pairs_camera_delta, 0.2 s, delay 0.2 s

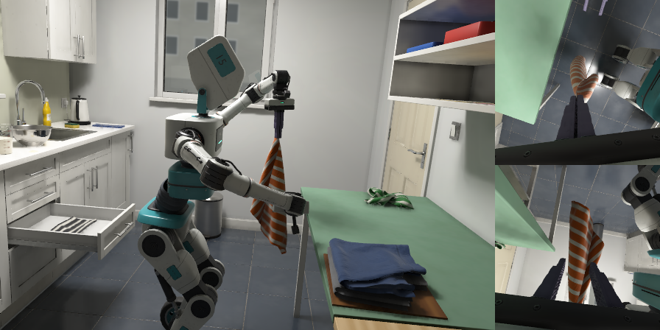R 152 173 1589, -4 14 99, -100 -6 -3, 50. L 139 -135 1796, -3 96 26, -91 9 -41, 2. Base. Camera 1353, 7 -98 -20

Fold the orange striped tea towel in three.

R: position x=+4 y=+11 z=+2 rotation rx=+0.1 ry=-1.0 rz=-0.2 | L: position x=-2 y=+4 z=-1 rotation rx=+3.3 ry=+14.6 rz=+4.8 grip=-2 | base forward=+0 left=+0 turn_left=+0.0
